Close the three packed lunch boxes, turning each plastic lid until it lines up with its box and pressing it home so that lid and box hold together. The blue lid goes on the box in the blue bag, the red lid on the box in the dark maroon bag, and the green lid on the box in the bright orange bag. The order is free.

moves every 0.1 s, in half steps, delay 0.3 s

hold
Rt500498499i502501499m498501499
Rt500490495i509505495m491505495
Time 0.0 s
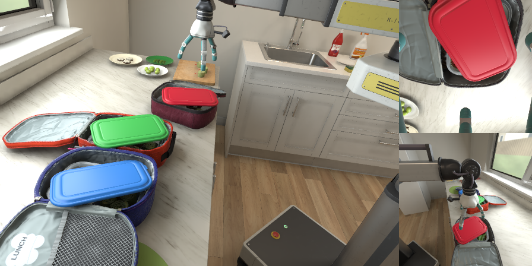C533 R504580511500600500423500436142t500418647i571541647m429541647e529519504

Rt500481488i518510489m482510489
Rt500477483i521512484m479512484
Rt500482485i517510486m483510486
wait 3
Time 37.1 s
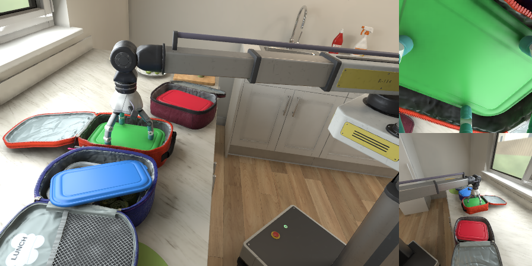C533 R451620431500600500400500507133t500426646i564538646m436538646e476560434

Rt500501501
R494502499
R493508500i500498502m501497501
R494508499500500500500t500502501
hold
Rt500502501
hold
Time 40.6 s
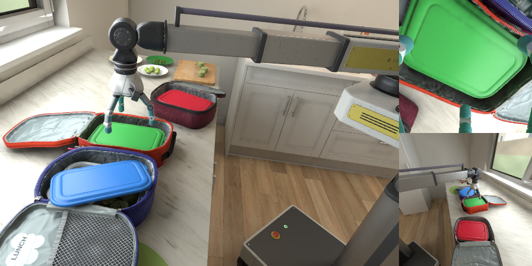C533 R454605426501600498400501501132t500426647i564537647m436537647e478543431

R550498436493480490500t500489493i509506493m490506493
R549496439493480490500t500489492i510506492m490506492
R550494436493480490500t500489491i510506491m489506491
R548494437494480492500t500489491i511506491m489506492
R550496436494480492500t500490492i510506492m490506493
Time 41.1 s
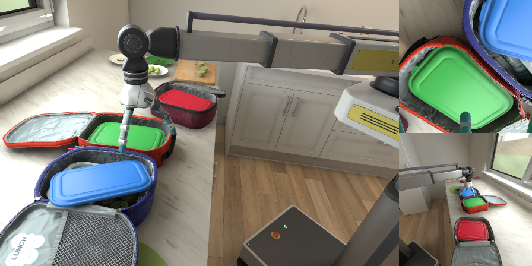C533 R467605409509599492402508482142t500410642i578545643m422545642e486544419

R551496438495478489500m493504495
R550494436495478489500
R545494440496482491500t500499499
R529496462496488495500
hold
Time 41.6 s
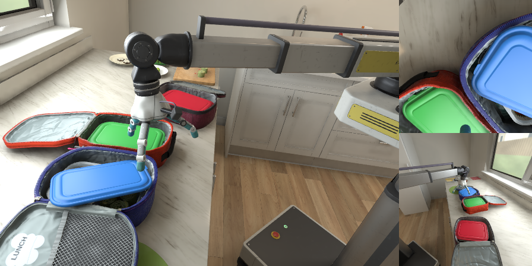C533 R480604392519598489408514464142t500394629i592553631m407553631e493544406

R500500500499500498500
hold
R494500499500498500500
R464500502500492500500
R430500502501486502500
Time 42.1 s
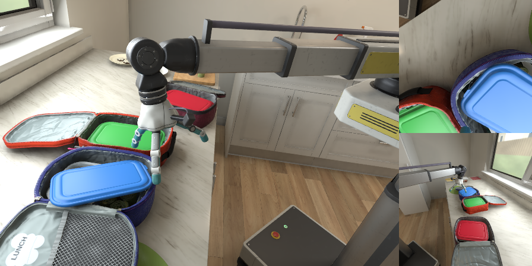C533 R487603384524596489412517455142t500393628i593554631m406554630e496543398

R410502502503482500500
R408502500503480500500
R411500501501480502500
R417500501501480502500
R447500502
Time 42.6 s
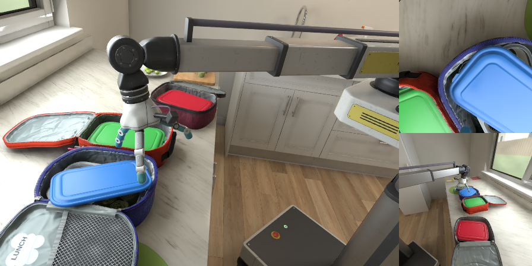C533 R475603384524597492416517448142t500393628i593554631m406554630e484543397

R480500500
hold
hold
hold
R500510500e499510498
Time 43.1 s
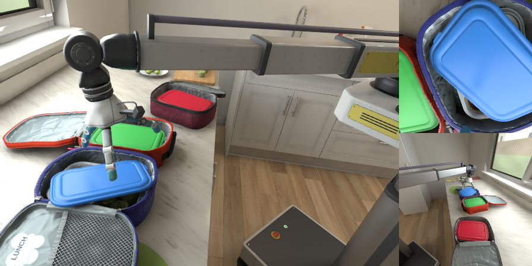C533 R458603385525597496424517438142t500393628i593554631m406554630e467543394

R500526500e499528498
R500544500e502540499
R500554500e504546499
R500558500e504548499
R500554500e502546499
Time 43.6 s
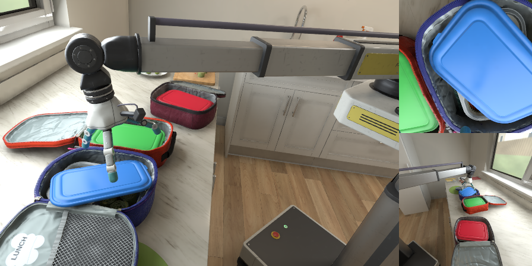C533 R458605385525597496423517438142t500393628i593554631m406554630e467546394

R500546500e497546500
R500528500e496530501
hold
hold
hold
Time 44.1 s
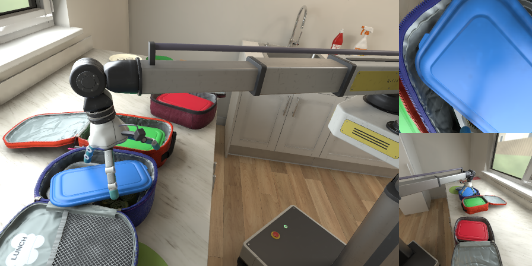C533 R458618385524597496423517438142t500393628i593554631m406554630e467558394

hold
R503500500500498500500t500501501i499499501m501500501
R503500500500496500500t500504504i496497503m504498503
Rt500508506i495497503m508496505
Rt500506505i495497503m510494507
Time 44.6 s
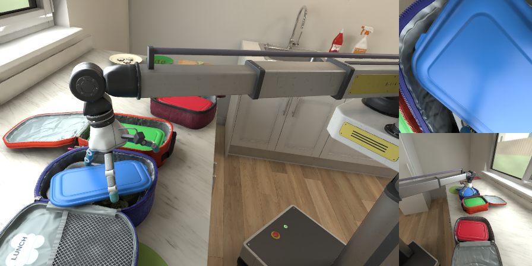C533 R458619385525597496423517438142t500393628i593554631m406554630e467560394

R501500502t500506505i500501500m499501499
Ri501501499
Rt500500499i497499502m503499502
Rt500502500i492496505m508496505
Rt500505502i488493508m512493508
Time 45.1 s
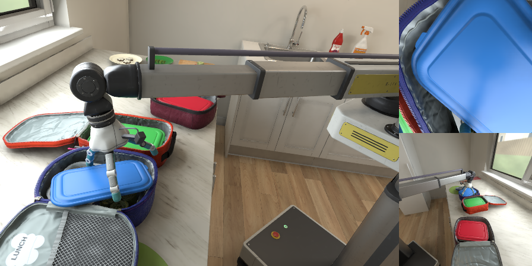C533 R459619385525597497424517437142t500401636i590551633m410552633e467560394

Rt500507504i487493508m513493508
R503500500
hold
hold
hold
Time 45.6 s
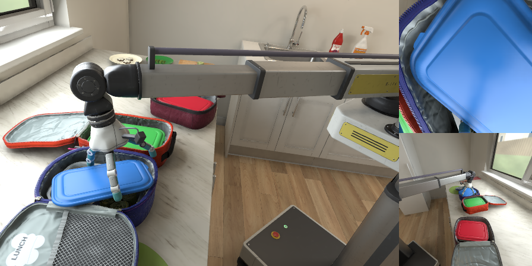C533 R459619385525597496424517437142t500407638i588548635m411549634e467560394

hold
R500498500
R500490500e499492498
R500480500e499480498
R500474500e500474500
R500482500e500482500
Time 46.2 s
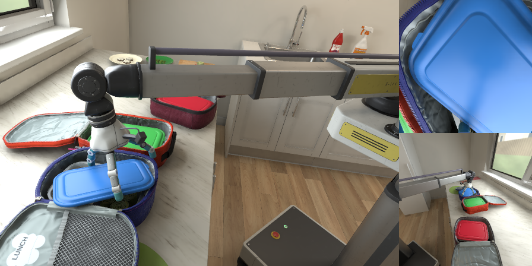C533 R459619385525597497425517437142t500409639i587547635m411548634e468560394

hold
hold
hold
R500498497500516500500
R501498492499530498500
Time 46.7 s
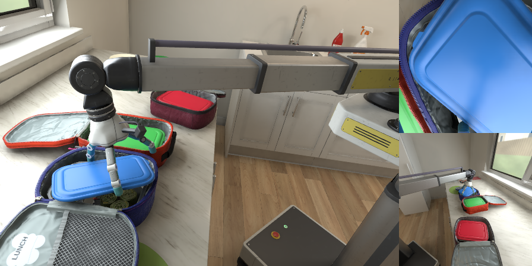C533 R459615385525597497425517437142t500409639i587546635m411547634e468556394

R502498489499536498500
R502500489499538498500
R502500489499538498500
R503498490497538500500
R502498489497536500500
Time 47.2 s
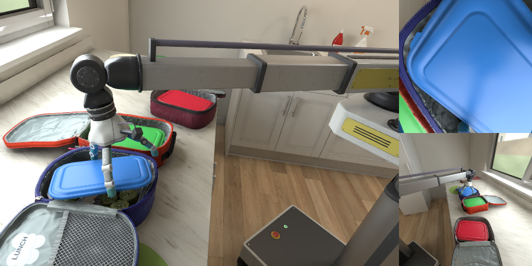C533 R459615383525597492415518450142t500409639i587546635m411547634e468555395

R503498490499534498500
R501500494499522498500
hold
R500500500
hold
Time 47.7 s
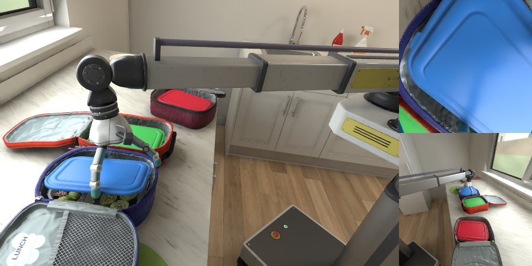C533 R459615380522596483404518481142t500409639i587546635m411547634e470555397

hold
R500500500499500506500
R500502500499500508500
R501502502
R500502500500500503500
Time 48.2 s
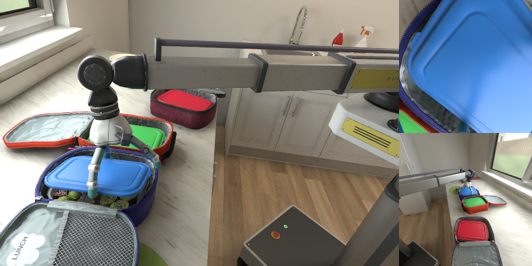C533 R459615380521596482403518484142t500409639i587546635m411547634e470556398

R498500501
hold
hold
hold
hold
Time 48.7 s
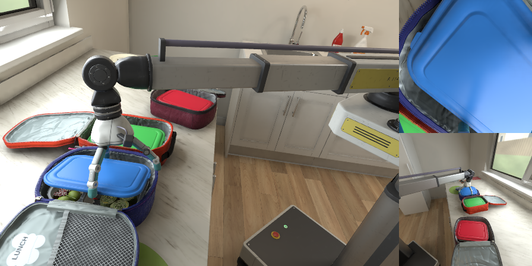C533 R459615380517597481402514484142t500409639i587546635m411547634e473556398

hold
R500504500
R500516500e500516500
R502526499e500526500
R500526500e500526500
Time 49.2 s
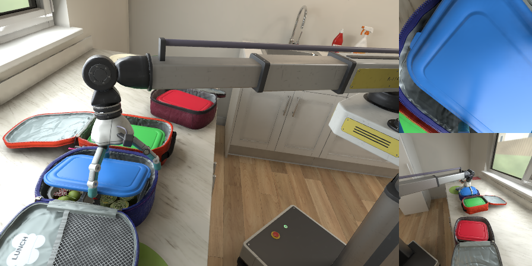C533 R459615380517597481402514484142t500409639i587546635m411547634e472555398

hold
R501502502
hold
hold
hold
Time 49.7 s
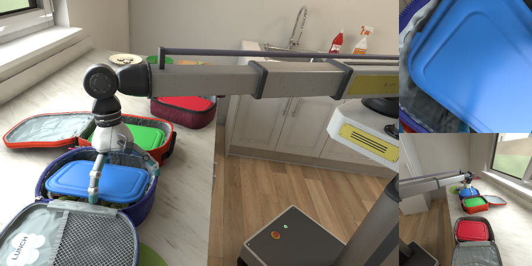C533 R459620380517597481402514484142t500409639i587546635m411547634e472560398

Rt500498499i490498505m510497506
Rt500492496i497502502m504501503
Rt500486491i504506497m497505498
Rt500486490i507507494m495506495
Ri506506494m495506495
Ri504503497m497503497
Rt500499499i501501499
hold
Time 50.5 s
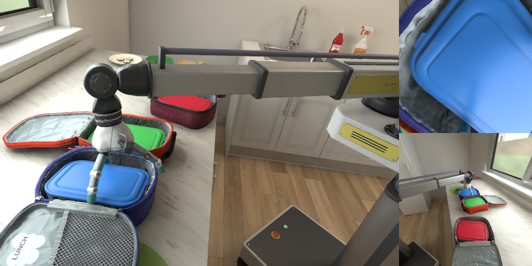C533 R459620380517597481402514484142t500396632i591551633m409551633e473560398

R503500500
hold
R503500500
R503500500
R504500499
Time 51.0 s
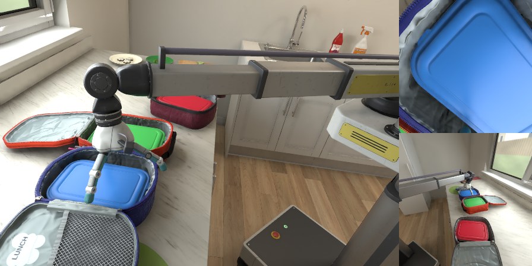C533 R459620380517597481402514484142t500392628i594554630m406554630e473560398

hold
hold
hold
hold
hold
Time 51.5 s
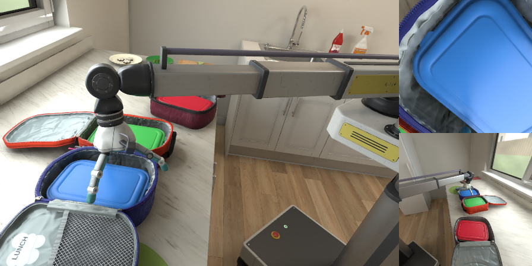C533 R460620380517597481402514484142t500393628i594554630m406554630e474560398

R502496499
R503486500e500486500
R501474502e500476500
R500474500e498476501
R500486500
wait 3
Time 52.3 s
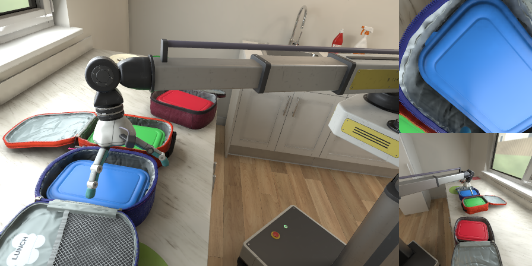C533 R460615380517597481402514484142t500392628i594554630m406554630e474556398

R498500501i499500500
R490500500t500504503i496498502m504498502
R480500500503500500500t500507506i493496504m507496504
R474500499504500499500t500510509i492495506m509495507
R474502499507500500500t500511509i492495507m509495507
R476502498508500504500t500511508i491495508m509494508
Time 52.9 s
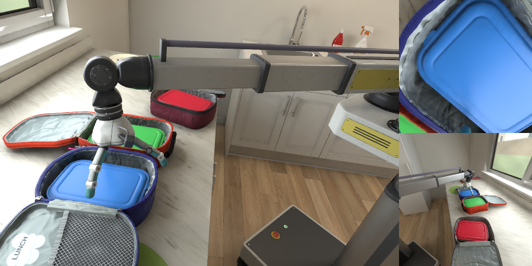C533 R459615380517597481402514484142t500394630i590552633m409553632e473556398

R476504498508500507500t500511507i490494508m509494507
R476504498507500510500t500511507i489494507m509495507
R476504498508500511500t500510505i489494505m510495506
R478504497510500510500t500508503i489494503m511494504
R480502497510500510500t500507501i493496501m510494502
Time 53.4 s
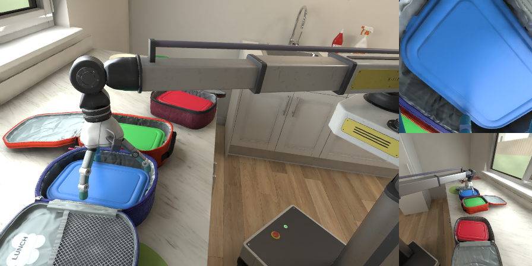C533 R452616380515598488402513485142t500411643i577544643m422545642e468556395

R486502495508500511500t500505500i496497500m503498500
R496502495507500510500t500505500m502499500
R501500494507500510500t500498501i496498501m505497501
R500500493507500510500t500501502i491495502m511494502
R501500494505500506500t500501500i500501500m501500500
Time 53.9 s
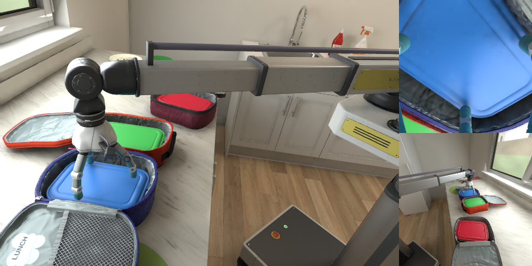C533 R447617379505600496401505486136t500424647i565537647m434538647e467556390

R500500497i499500500m501500500
Rt500506500i495497501m504497501
Rt500501499i503502499m497501499
Ri504502499m496502499
hold
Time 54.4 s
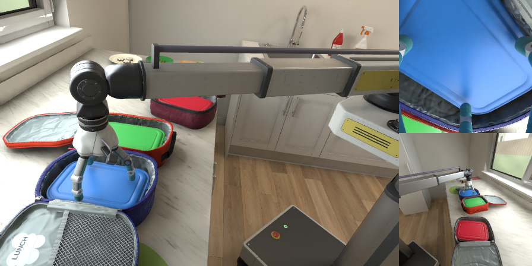C533 R447618378500600500401500486128t500426647i561535648m439536648e471556386

R500502500
R500504500
R500506500
R501506502
R501506502
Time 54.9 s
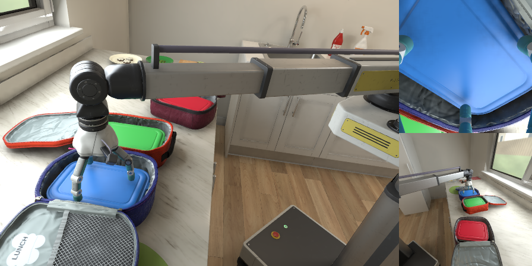C533 R447618378500600500401500486131t500426647i563537647m436537647e471556386

R500508500
R500510500
R500510500
R500510500
R497512500t500499500
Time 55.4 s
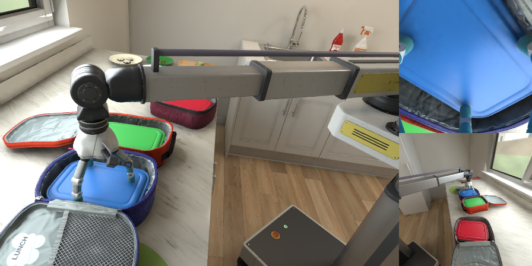C533 R447620378500600500401500486131t500426647i564537647m436537647e471558386

R497502500500500500500e501498502
Ri500499500
hold
hold
Ri498500501
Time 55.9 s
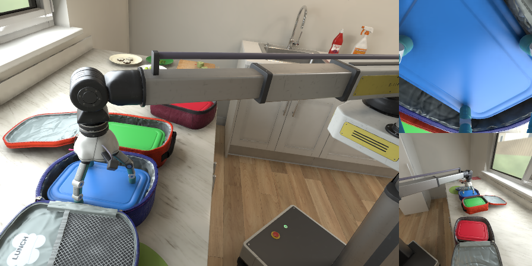C533 R447620378500600502401501485134t500425646i565537646m435536646e470560385

R498500501
R498492501e502488509
R498474501t500500501i498499501e500472507
R498454501e499458506
R501442502e500452503
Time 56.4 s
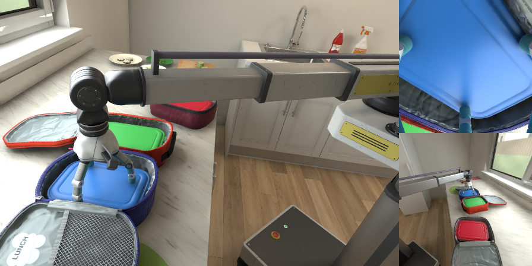C533 R447620378500600502401500486134t500425646i565537646m435536646e470559385

R500442500i501500500e500452503
R500444500t500500499e501454502
R500452500e500454500
R500468500e500470500
hold
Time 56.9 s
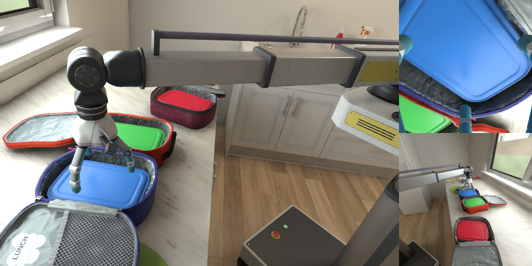C533 R447609378500600500401500486132t500425647i564537647m436537647e471549386

R500502500
hold
hold
R507498502i500501499m499501500
R538500514t500496500i503502499m496502500
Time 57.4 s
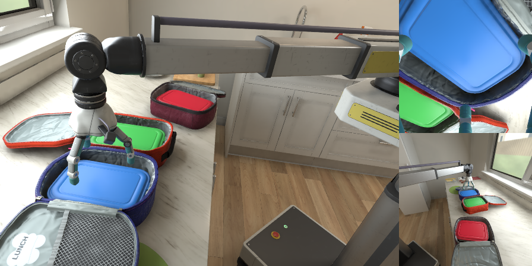C533 R447604378500600500401500486133t500425646i564537647m436537647e471543386

R570500528t500493501i506504500m494504500
R590498535t500490498i509505498m492505498
R590498535502500499500t500490496i509505496m491505496
R590500535t500490494i509505494m491505494
R590500535t500489493i510506493m490506493
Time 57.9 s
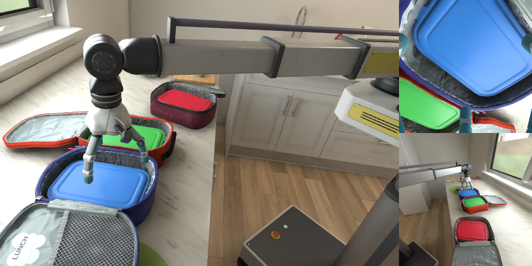C533 R456604381500600500401500486142t500420647i569540647m431540647e478543388

R590500535t500489492i511506492m490506492
R584500533502500499500t500489492i511506492m489506492
R553500521t500490493i510506493m490505493
R520500507t500494495
hold
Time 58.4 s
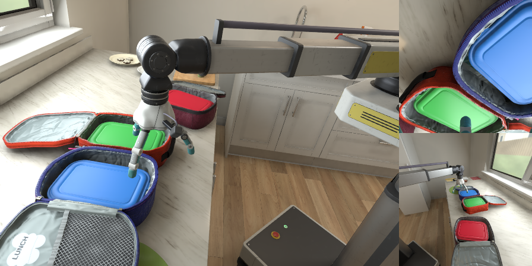C533 R480604390500600501401500486142t500403637i583548638m417548638e501543397

Rm499501499
hold
hold
hold
hold
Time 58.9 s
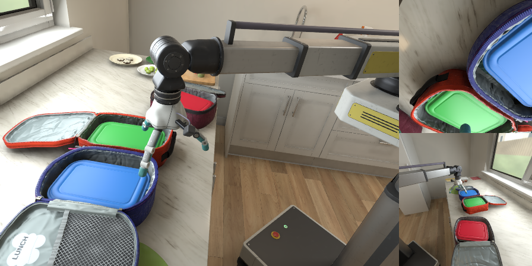C533 R485604392501600502401501486142t500396631i591553632m409552632e508543399

hold
hold
hold
hold
hold
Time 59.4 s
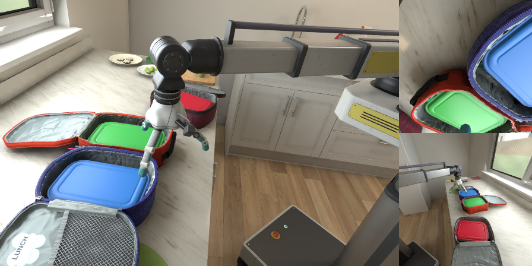C533 R485604392501600502401501486142t500396631i591553632m409553632e508543399

done
